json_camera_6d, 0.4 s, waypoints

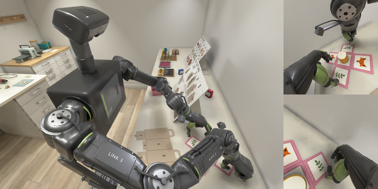R 394 334 564, -1 83 55, 94 19 -28, 14, tips 17 26 106, 17 67 108, 6 43 74, -10 40 66, -21 39 60. L 287 206 667, 16 89 43, -98 8 20, 68, tips 15 -5 125, 23 -88 125, 6 -89 125, -10 -40 66, -22 -39 59. Base. Camera 641, -7 -81 -59
{"right": {"position": [0.394, 0.334, 0.564], "rotation": [0.340, -0.518, 0.785, 0.940, 0.194, -0.280], "gripper": 0.014, "thumb": [0.017, 0.026, 0.106], "index": [0.017, 0.067, 0.108], "middle": [0.006, 0.043, 0.074], "ring": [-0.010, 0.040, 0.066], "little": [-0.021, 0.039, 0.060]}, "left": {"position": [0.287, 0.206, 0.667], "rotation": [-0.147, 0.455, -0.878, -0.976, 0.077, 0.203], "gripper": 0.068, "thumb": [0.015, -0.005, 0.125], "index": [0.023, -0.088, 0.125], "middle": [0.006, -0.089, 0.125], "ring": [-0.010, -0.040, 0.066], "little": [-0.022, -0.039, 0.059]}, "base": [0.000, 0.000, 0.000]}

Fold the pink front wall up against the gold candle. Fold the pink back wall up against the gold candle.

{"right": {"position": [0.394, 0.334, 0.564], "rotation": [0.340, -0.518, 0.785, 0.940, 0.194, -0.279], "gripper": 0.014, "thumb": [0.017, 0.026, 0.106], "index": [0.018, 0.067, 0.107], "middle": [0.006, 0.043, 0.074], "ring": [-0.010, 0.040, 0.065], "little": [-0.021, 0.039, 0.059]}, "left": {"position": [0.268, 0.199, 0.691], "rotation": [-0.382, 0.647, -0.660, -0.907, -0.124, 0.403], "gripper": 0.068, "thumb": [0.015, -0.006, 0.125], "index": [0.023, -0.088, 0.125], "middle": [0.006, -0.089, 0.125], "ring": [-0.010, -0.040, 0.066], "little": [-0.021, -0.040, 0.059]}, "base": [0.000, 0.000, 0.000]}
